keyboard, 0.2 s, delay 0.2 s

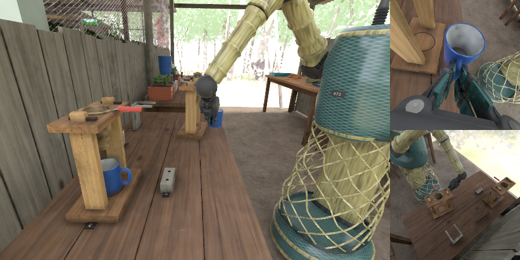R 90 295 916, 19 77 61, 96 0 -30, 10. Base. Camera 1187, 1 36 93, 100 -2 0

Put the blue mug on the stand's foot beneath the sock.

> d12 r4 w13 q8 x10
